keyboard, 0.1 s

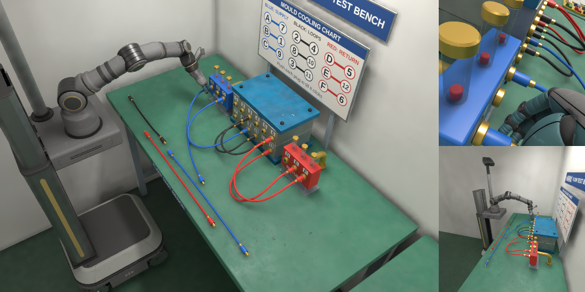R -65 1095 1427, 24 92 31, 41 20 -89, 10, tips 11 29 104, 19 52 105, 4 51 105. Base. Camera 1190, 0 72 69, 100 0 0

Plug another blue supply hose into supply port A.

> x10
